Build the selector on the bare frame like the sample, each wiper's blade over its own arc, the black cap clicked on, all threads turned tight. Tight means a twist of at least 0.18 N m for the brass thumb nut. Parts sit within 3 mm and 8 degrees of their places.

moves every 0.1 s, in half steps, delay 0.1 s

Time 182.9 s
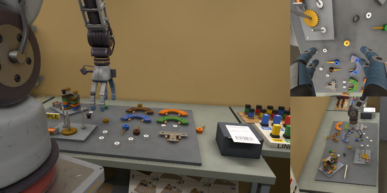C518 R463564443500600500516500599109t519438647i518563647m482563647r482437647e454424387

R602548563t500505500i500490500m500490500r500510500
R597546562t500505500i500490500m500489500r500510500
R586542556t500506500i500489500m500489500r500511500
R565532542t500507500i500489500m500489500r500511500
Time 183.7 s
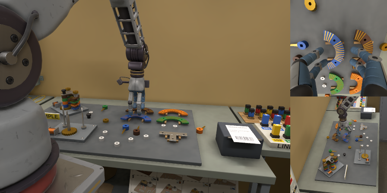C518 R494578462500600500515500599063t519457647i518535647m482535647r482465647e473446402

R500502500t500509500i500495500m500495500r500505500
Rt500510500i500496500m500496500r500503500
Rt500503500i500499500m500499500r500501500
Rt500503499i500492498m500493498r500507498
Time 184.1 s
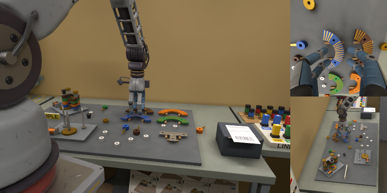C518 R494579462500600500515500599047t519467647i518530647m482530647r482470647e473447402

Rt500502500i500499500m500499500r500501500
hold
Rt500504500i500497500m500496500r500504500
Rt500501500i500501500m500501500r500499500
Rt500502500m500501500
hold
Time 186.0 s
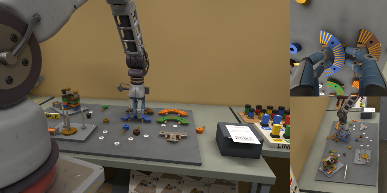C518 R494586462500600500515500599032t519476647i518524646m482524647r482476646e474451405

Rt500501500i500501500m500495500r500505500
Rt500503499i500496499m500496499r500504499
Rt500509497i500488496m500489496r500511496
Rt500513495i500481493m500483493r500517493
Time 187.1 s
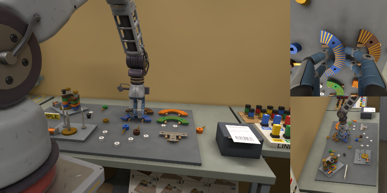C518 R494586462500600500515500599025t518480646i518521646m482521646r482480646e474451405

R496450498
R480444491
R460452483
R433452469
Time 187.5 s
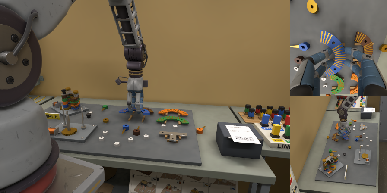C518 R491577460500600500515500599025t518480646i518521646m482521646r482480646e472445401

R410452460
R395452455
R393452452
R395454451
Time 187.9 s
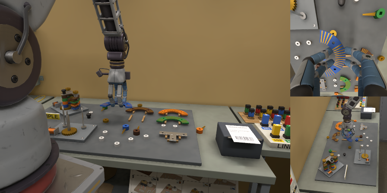C518 R468565450500600500515500599025t518480646i518521646m482521646r482480646e457429392

R399460453t500511496i500484494m500485495r500514495
R400470455t500512496i500482494m500483494r500516495
R401480457t500513495i500480493m500481493r500518494
R406490458498498501500t501509497i500487496m500487496r500512496
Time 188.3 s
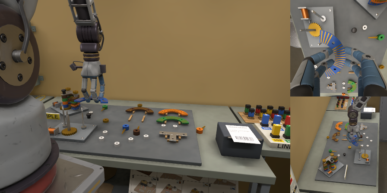C518 R446558441500600500515500599025t518480646i518521646m482521646r482480646e445421383

R417500463
R444512476500500500500t501510496i499486495m499486495r499513495
R471522488t500509497i499487495m499487496r499512496
R488520493
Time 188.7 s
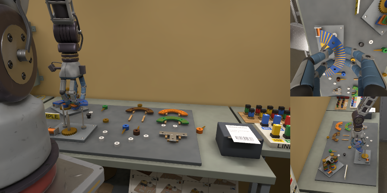C518 R433560435500600500515500599025t518480646i518521646m482521646r482479646e438419381

R495510496
hold
Ri499487496m499487496r499512496
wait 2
R500502500
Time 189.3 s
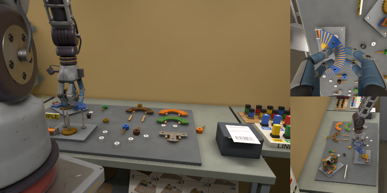C518 R432562434500600500515500599025t518480646i518521646m482521646r482479646e437421383

R501506502
R501510502
R500510500
R500508500
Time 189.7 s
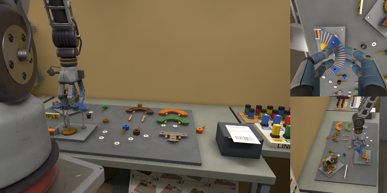C518 R432563435500600500515500599025t518480646i518521646m482521646r482479646e437422384

R500508500
R500506500
hold
hold
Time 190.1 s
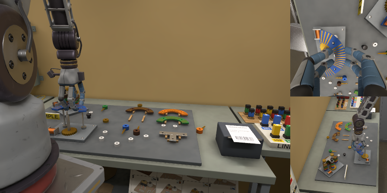C518 R432565435500600500515500599025t518480646i518521646m482521646r482479646e437422385

R500518500
R500538500
R500548500
R500546500
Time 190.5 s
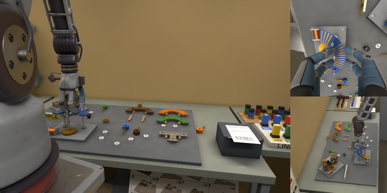C518 R432571435500600500515500599025t518480646i518521646m482521646r482479646e437426389

R500548500
R500548500
R500538500
R499526498t501507498i499490497m499490497r499509497
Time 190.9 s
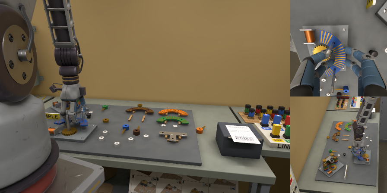C518 R432581435500600500515500599025t518480646i518521646m482521646r482479646e436433396

R500514500t500502499i500497499m500497499r500503499
Rt500499500i500501500m500501500r500499500
hold
Ri500501500m500501500
Rt500499500r500499500
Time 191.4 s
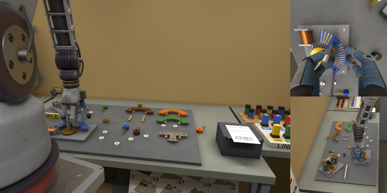C518 R432583435500600500515500599029t518478647i518523646m482523646r482478646e436434397

Rt500498500i500502500m500502500r500498500
hold
Ri500501500r500498500
hold
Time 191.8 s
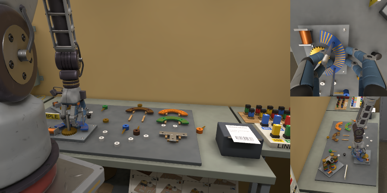C518 R432583435500600500515500599032t518476646i518524646m482525646r482476646e436434397

hold
Rr500498500
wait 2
R500456500t500501500i500498500m500498500r500500501
R500412500t500505499i500493498m500493498r500505499
R500394500t500506498i500492498m500492498r500508498
R504404502500498500500t500499501i500501501m500501501r500500501
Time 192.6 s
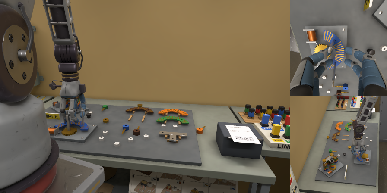C518 R432571435500600500515500599025t518479646i518520645m482521645r482479646e437424387

R521430503500488500500t500496501
R544464505498476501500
R564490507498456501500m500502500r500498500
R575504506500436500500i500501500
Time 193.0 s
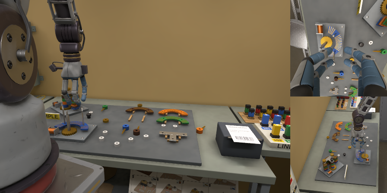C518 R439558435499600500501500600030t518476647i518522647m482523647r482477647e442419381

R581516508500428500500
R578524507500426500500
R575534506500426500500
R574540507500426500500
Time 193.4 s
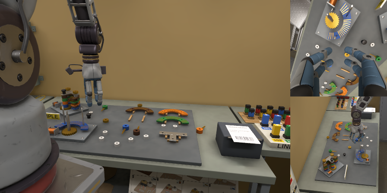C518 R454561437499600500456500590031t518476647i518523647m482523646r482477646e450421383

R574542507500426500500
R570542505502426499500
R570542505502428499500
R568542506500432500500
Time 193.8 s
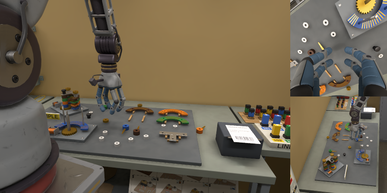C518 R472571438500600500412500547031t518476647i518523647m482523646r482477646e462429391

R556536507500452500500
R541526505502474499500
R524514501502488499500
R510506501500494500500
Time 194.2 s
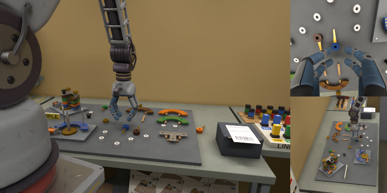C518 R482577439500600500402500520031t518476647i518523647m482523646r482477646e468434393

R503500501
hold
hold
hold
R501520497
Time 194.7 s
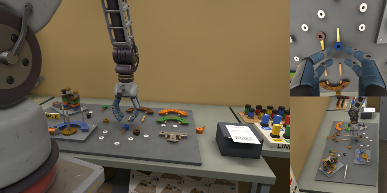C518 R484578439500600500401500517031t518476647i518523647m482523646r482477646e469434394

R501536497
R502538499
R500526500
R500516500
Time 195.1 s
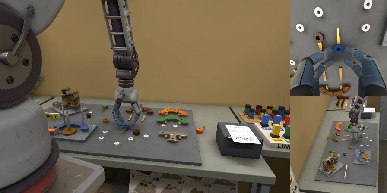C518 R484584439500600500401500517031t518476647i518523647m482523646r482477646e470438397

hold
hold
Rt500502500i500498500m500499500r500501500
Rt500505500i500494500m500495500r500505500
hold
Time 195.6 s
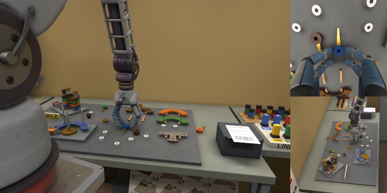C518 R484586439500600500401500517029t518477647i518522647m482523646r482477646e470440398

Rt500505500i500494500m500495500r500505500
Rt501500500i500499500m500495500r500505500
Rt500502499i500496498m500498499r500502499
Rt500507497i500489496m500493497r500507497
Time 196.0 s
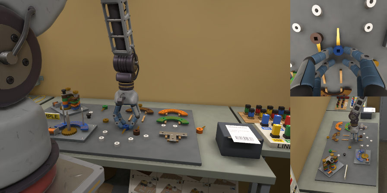C518 R484586439500600500401500517023t519480647i518519647m482516646r482484646e470440398

Rt500512496i500484494m500488495r500512495
Rt500513495i500482493m500487495r500513495
hold
Rt500512496i500482493
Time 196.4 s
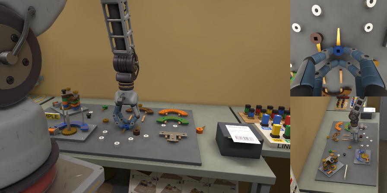C518 R484586439500600500401500517021t518481646i518518647m482506642r482494642e470440398

hold
hold
R500474500
R497448499500504500500
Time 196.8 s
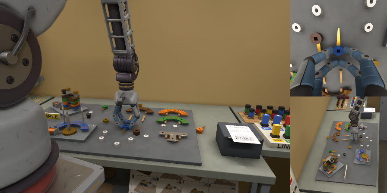C518 R484584439500600500401500517020t518481646i518518647m482506642r482494642e470438397

R487440494500518500500
R475448490500536500500
R468456487499554498500
R465466487499568498500
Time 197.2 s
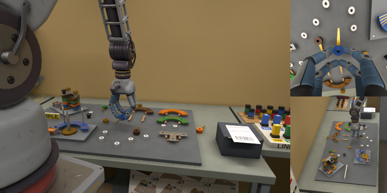C518 R480573437500600500407500536020t518481646i518518647m482506642r482494642e467431391

R464470488500574500500
R464470485500576500500
R464470485500574500500
R464472485500574500500
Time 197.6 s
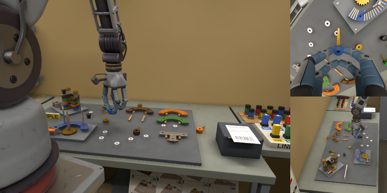C518 R472566434500600500439500579020t518481646i518518647m482506642r482494642e461425386

R463474486500576500500
R463476486500576500500
R460478485498574501500
R459482484498574501500
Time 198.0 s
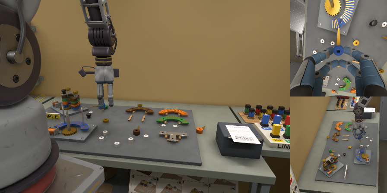C518 R464561431500600500491500600020t518481646i518518647m482506642r482494642e456420381

R458488482500576500500
R457492480500576500500
R455496481500574500500
R456500483500574500500
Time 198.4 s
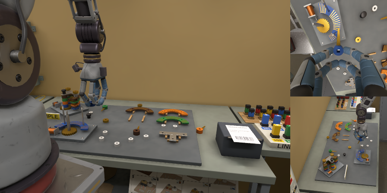C518 R453558427500600500552500586020t518481646i518518647m482506642r482494642e449416377

R456500483500574500500
R455502481500576500500
R455502481500576500500
R456502483500574500500
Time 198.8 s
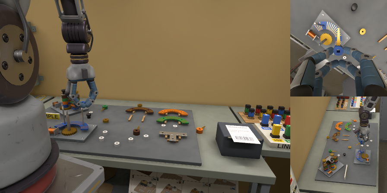C518 R444559423500600500586500551020t518481646i518518647m482506642r482494642e445415375

R455502481500574500500
R452502481500572500500
R455502481498554501500
R461500484498534501500
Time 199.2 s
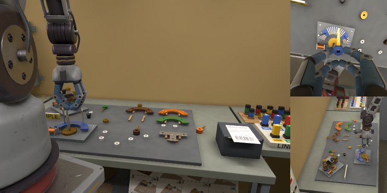C518 R433559419500600500600500497020t518481646i518518647m482506642r482494642e438414373

R475500490500518500500i501482493
R487500494i501482493
R496500498500502500500i501482493
Ri501482493
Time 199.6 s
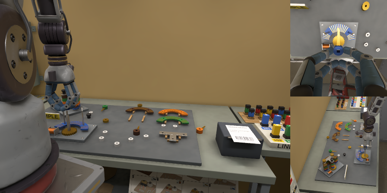C518 R429559417500600500599500488020t518481646i518518647m482506642r482494642e436414373

Ri501482493
Ri501482493
R500502500i501482493
R501504502i502482493
R501508502i502482493
R501510502i502482493
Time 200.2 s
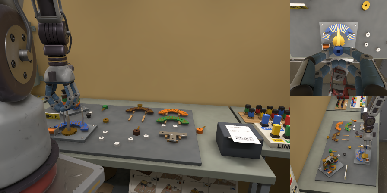C518 R430560417500600500599500488020t518481646i518518647m482506642r482494642e436414373

R500510500i502482493
R500508500i502482493
R500510500i502482493
R500510500i502482493
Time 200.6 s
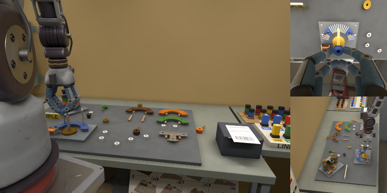C518 R430562418500600500599500488020t518481646i518518647m482506642r482494642e436416375

R500510500i502482493
R500510500i502482493
R500510500i502482493
R500508500i502482493
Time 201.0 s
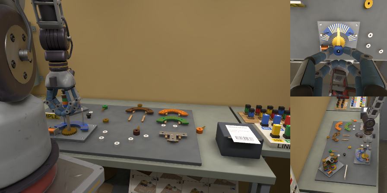C518 R430564418500600500599500488020t518481646i518518647m482506642r482494642e435417377

R500510500i502482493
R500510500i502482493
R500510500i502482493
Ri502482493
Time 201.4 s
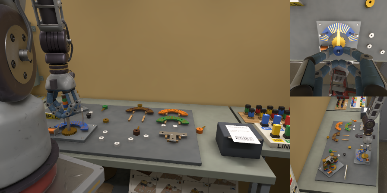C518 R430566418500600500599500488020t518481646i518518647m482506642r482494642e435418379

R500502500i502482493
Ri502482493
Ri502482493
R500502500i502482493
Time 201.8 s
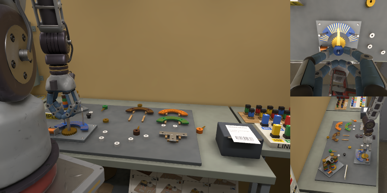C518 R430567418500600500599500488020t518481646i518518647m482506642r482494642e435418379

R500520500i502482493
R500540500i502482493
R500550500i502482493
R500550500i502482493
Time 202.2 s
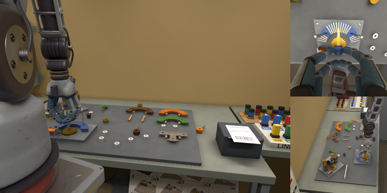C518 R430574417500600500599500488020t518481646i518518647m482506642r482494642e434423385

R500544500i502482493
R500532500t500509497i502486496m500497499r500503499
R500516500t500503499i501495499m500499500r500501500
Rt500499500i500501500m500501500r500499500
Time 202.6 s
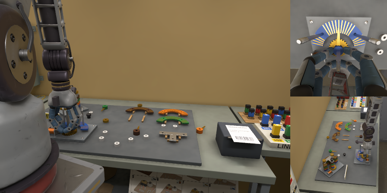C518 R430581417500600500599500488021t518481646i518518647m482506642r482493642e433428390

hold
Rt500499500m500501500r500499500
Ri500501500m500501500r500499500
Rt500497500i500503500m500503500r500497500
Rt500496500i500504500m500504500r500496500
Rt500497500m500507501r500493501
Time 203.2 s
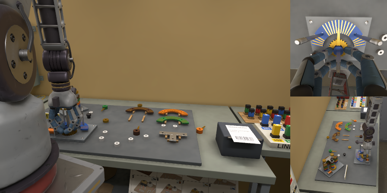C518 R430581418500600500599500488029t518477647i518522647m482510642r482490642e433428391

Rt500499500i500501500m500510503r500490503
Rt500501500m500510503r500491503
Rr500493503
Rm500505502r500495502
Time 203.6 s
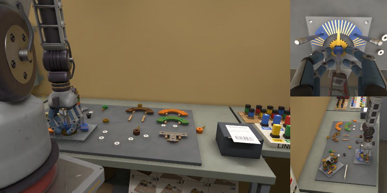C518 R430581418500600500599500488031t518476647i518524647m482520645r482481645e433428391

Rm500503501r500497501
hold
R500494500t500502500i500498500m500499500r500501500
R500462500t500504499i500494498m500495499r500505499
R500426500t500507498i500489497m500489497r500511497
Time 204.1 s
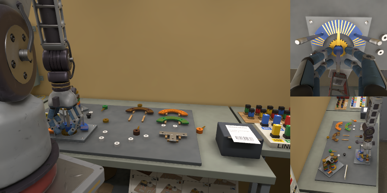C518 R430581418500600500599500488030t518477647i518523647m482523647r482478647e433428390

R500404500t500499500i500501500m500500501r500499500
R503408501t500498501i500504501m500503501
R520434494500494500500t500497501
R540468489500484500500
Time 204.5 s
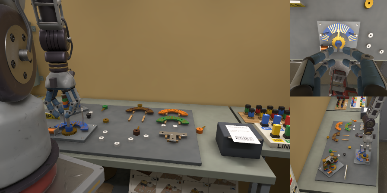C518 R430562417500600500599500488024t518479646i518520646m482519646r482481646e436416375

R565500480498468501500m500501500
R583524473498450501500
R597540469500438500500
R603548467502432499500
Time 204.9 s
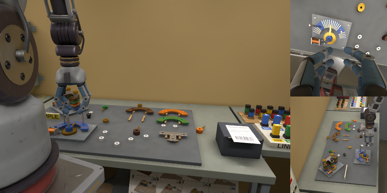C518 R445562412499600500598501518027t518479647i518521646m482521647r482479646e447414374

R605552468500430500500
R603550467500430500500
R597546469500436500500
R584540472499446498500
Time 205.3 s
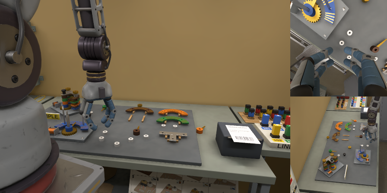C518 R465571406499600500581501559027t518479647i518521646m482521647r482478646e459419379

R564532481501464497500
R542520487502482499500
R523510492500492500500
R512506497
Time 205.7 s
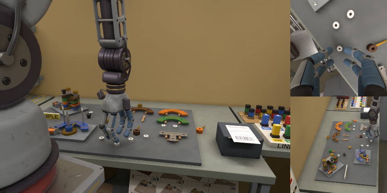C518 R481579401500600500561500579027t518479647i518521646m482521647r482478646e472424382

hold
hold
hold
R498518501
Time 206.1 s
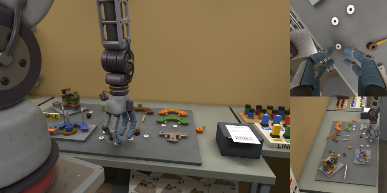C518 R482579401500600500560500580027t518479647i518521646m482521647r482478646e473425382

R498536501
R500538500
R500526500
R501514502
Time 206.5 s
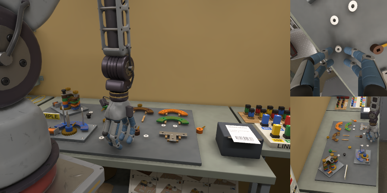C518 R481585401500600500560500580027t518479647i518521646m482521647r482478646e475429387

hold
hold
Rt500502500i500499500m500499500r500501500
Rt500505500i500496500m500496500r500504500
hold
